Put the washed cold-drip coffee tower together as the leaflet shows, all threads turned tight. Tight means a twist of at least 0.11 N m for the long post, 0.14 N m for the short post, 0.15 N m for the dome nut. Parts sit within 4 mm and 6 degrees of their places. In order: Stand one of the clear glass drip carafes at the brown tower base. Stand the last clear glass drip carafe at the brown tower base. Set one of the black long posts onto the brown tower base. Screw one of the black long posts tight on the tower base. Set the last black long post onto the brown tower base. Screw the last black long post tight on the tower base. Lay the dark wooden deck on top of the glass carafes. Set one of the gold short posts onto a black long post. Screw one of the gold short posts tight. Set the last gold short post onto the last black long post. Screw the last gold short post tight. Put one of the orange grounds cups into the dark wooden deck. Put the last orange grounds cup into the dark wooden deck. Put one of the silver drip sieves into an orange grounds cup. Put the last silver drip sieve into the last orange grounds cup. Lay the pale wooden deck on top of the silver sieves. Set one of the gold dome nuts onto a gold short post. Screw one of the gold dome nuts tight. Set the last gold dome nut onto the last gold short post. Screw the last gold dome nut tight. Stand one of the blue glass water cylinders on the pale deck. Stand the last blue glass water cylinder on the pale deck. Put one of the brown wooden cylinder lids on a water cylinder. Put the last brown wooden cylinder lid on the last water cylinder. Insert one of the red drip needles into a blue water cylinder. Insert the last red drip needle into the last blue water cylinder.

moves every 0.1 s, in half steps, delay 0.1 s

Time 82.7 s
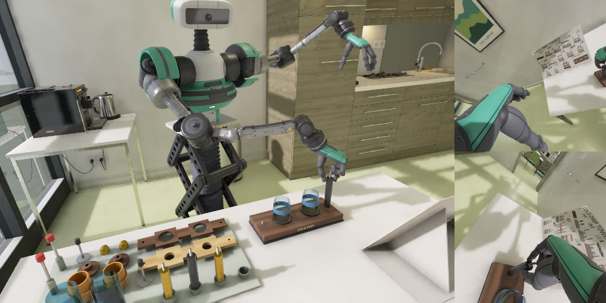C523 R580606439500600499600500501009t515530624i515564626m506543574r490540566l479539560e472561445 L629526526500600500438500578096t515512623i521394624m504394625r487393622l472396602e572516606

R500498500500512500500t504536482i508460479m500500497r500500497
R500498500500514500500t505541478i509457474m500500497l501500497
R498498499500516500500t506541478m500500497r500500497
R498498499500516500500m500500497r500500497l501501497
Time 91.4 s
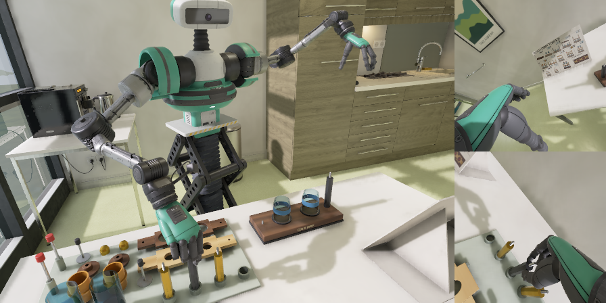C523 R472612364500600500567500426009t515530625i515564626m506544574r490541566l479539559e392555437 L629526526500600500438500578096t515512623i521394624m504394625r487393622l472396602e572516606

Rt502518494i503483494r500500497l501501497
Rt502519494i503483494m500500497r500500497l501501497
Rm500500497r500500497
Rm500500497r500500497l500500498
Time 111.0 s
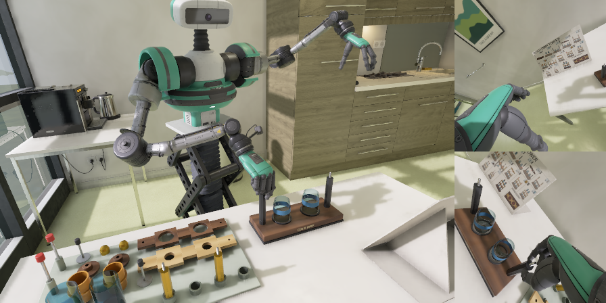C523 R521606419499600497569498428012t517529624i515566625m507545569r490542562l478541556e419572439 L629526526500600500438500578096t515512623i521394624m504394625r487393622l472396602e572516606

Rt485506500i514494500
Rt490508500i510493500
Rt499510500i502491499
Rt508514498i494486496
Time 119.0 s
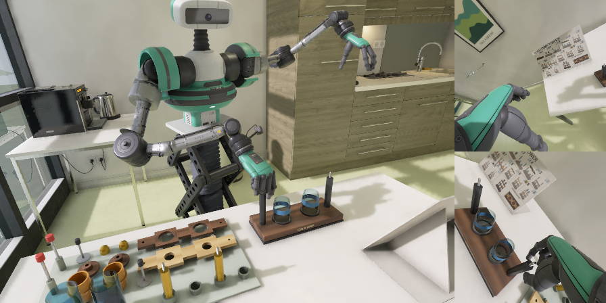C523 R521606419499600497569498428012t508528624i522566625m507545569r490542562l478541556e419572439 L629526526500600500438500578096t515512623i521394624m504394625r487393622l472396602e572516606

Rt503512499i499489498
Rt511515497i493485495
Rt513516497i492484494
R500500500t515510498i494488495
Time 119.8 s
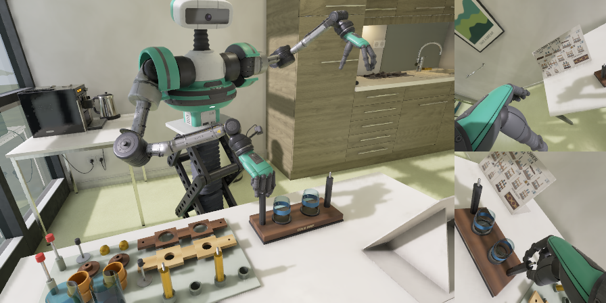C523 R521606419499600497569498428001t505535624i526558625m507545569r490542562l478541556e419572439 L629526526500600500438500578096t515512623i521394624m504394625r487393622l472396602e572516606

Ri495485493
Rt513518493
Ri497483493
hold
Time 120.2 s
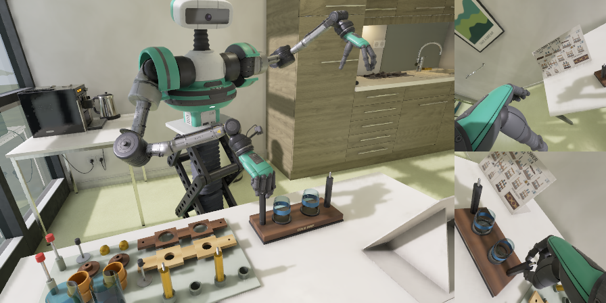C523 R521606419499600497569498428006t512532624i520562625m507545569r490542562l478541556e419572439 L629526526500600500438500578096t515512623i521394624m504394625r487393622l472396602e572516606

Rt503498500i497502500
Rt501495499i500504500
Rt498495500i500504500
Rt494498500i505502500
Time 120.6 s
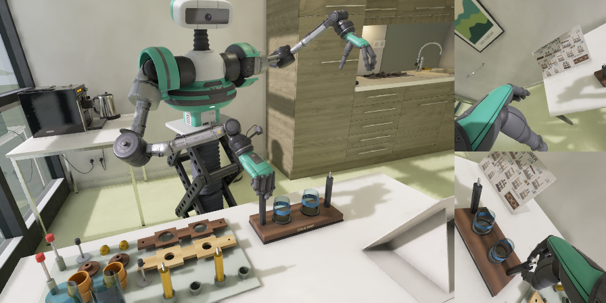C523 R521606419499600497569498428010t517530624i515565625m507545569r490542562l478541556e419572439 L629526526500600500438500578096t515512623i521394624m504394625r487393622l472396602e572516606

Rt488502500i511498500
Rt486506500i514494500
Rt490508500i510493500
Rt499510500i502491499
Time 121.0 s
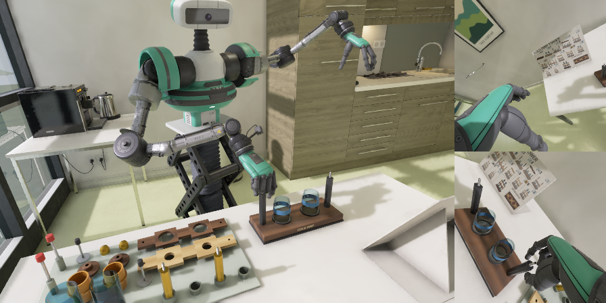C523 R521606419499600497569498428010t505530624i526565625m507545569r490542562l478541556e419572439 L629526526500600500438500578096t515512623i521394624m504394625r487393622l472396602e572516606

Rt508514498i494486496
Rt513516497i492483494
Rt515511498i494488496
hold
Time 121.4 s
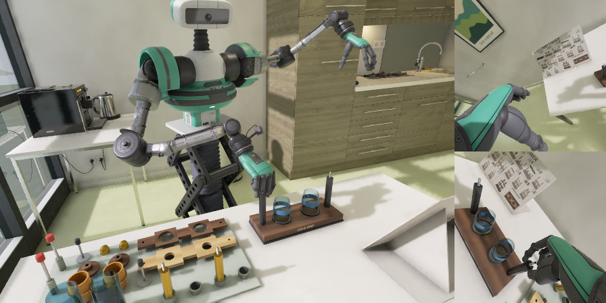C523 R521606419499600497569498428000t503537624i527557625m507545569r490542562l478541556e419572439 L629526526500600500438500578096t515512623i521394624m504394625r487393622l472396602e572516606

Rt515512497i494488495
Rt514513495i494487493
Rt514515494i494486493
Ri494485493
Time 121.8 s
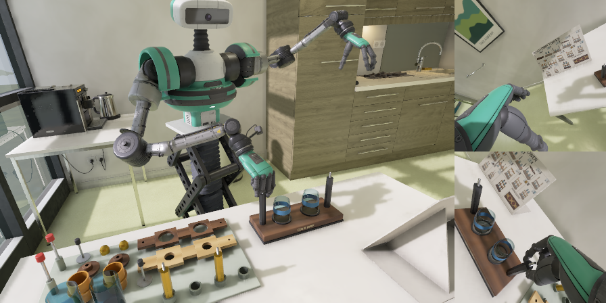C523 R521606419499600497569498428003t507534625i525559625m507545569r490542562l478541556e419572439 L629526526500600500438500578096t515512623i521394624m504394625r487393622l472396602e572516606

Rt513518493
hold
Ri499483493
Rt503500499i497501500
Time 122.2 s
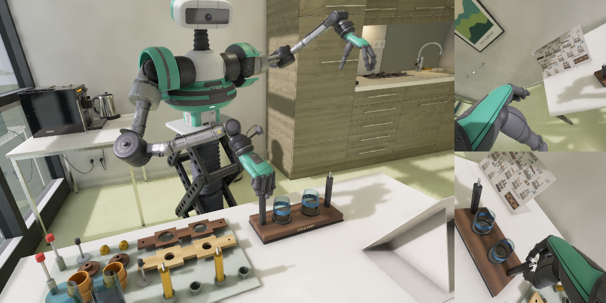C523 R521606419499600497569498428007t513532624i518562625m507545569r490542562l478541556e419572439 L629526526500600500438500578096t515512623i521394624m504394625r487393622l472396602e572516606

Rt501496499i497504500
Ri499504500
Rt497497500i503503500
Rt491500500i509500500
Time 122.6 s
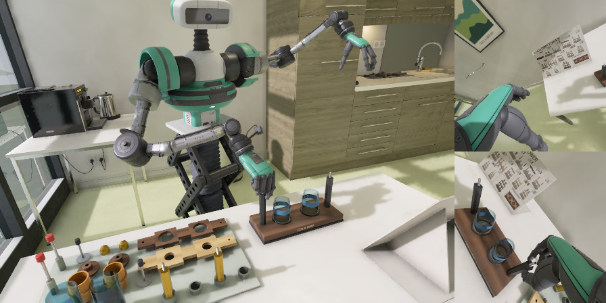C523 R521606419499600497569498428011t516529624i515566625m507545569r490542562l478541556e419572439 L629526526500600500438500578096t515512623i521394624m504394625r487393622l472396602e572516606

Rt486504500i513496500
Rt487507500i512493500
Rt494509500i505492499
Rt505513499i497488497
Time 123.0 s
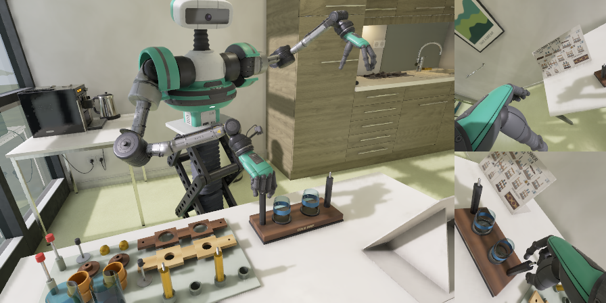C523 R521606419499600497569498428008t503531624i528563625m507545569r490542562l478541556e419572439 L629526526500600500438500578096t515512623i521394624m504394625r487393622l472396602e572516606

Rt512516497i492484494
Rt515511498i493487495
Rt515510498
Rt515511497i495488495
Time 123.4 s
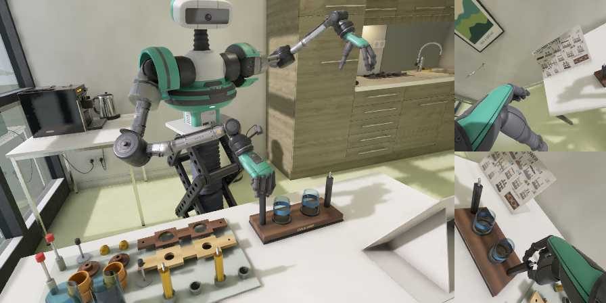C523 R521606419499600497569498428000t503537624i526557624m507545569r490542562l478541556e419572439 L629526526500600500438500578096t515512623i521394624m504394625r487393622l472396602e572516606

Rt514513496i495487495
Rt514515495i495486494
Rt513516494i495485494
Rt512517493i495484493
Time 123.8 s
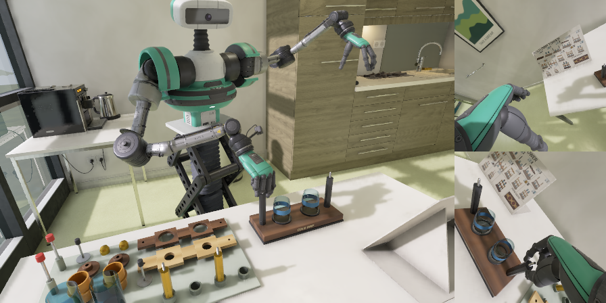C523 R521606419499600497569498428004t508533624i524560625m507545569r490542562l478541556e419572439 L629526526500600500438500578096t515512623i521394624m504394625r487393622l472396602e572516606

Rt512519493
hold
Rt503500500i497501500
Rt501498499i498503500
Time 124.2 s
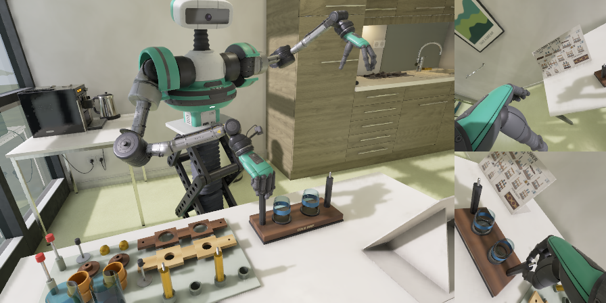C523 R521606419499600496569498428007t515531624i517562625m507545569r490542562l478541556e419572439 L629526525500600500438500578096t515512623i521394624m504394625r487393622l472396602e572516606

Rt501496499i499505499
Rt499497499i501503499
Rt493498500i506501500
Rt488503500i512497500
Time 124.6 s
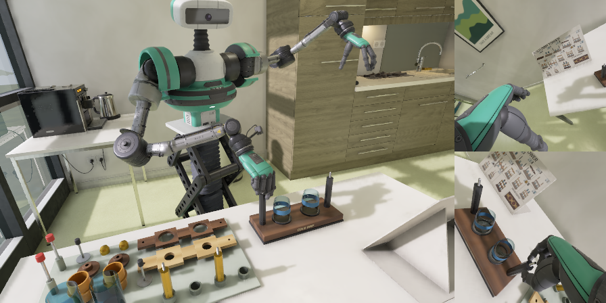C523 R521606419499600497569498428013t516528624i515567625m507545569r490542562l478541556e419572439 L629526526500600500438500578096t515512623i521394624m504394625r487393622l472396602e572516606

Rt486506500i514493500
Rt491508500i509492500
Rt500511500i500490499
Rt510515498i493486496
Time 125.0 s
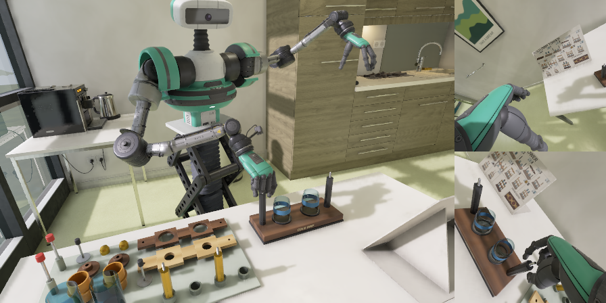C523 R521606419499600497569498428006t501532624i530561625m507545569r490542562l478541556e419572439 L629526526500600500438500578096t515512623i521394624m504394625r487393622l472396602e572516606

Rt514516497i492484494
Rt515511498i494488496
Ri494488495
Rt515511496
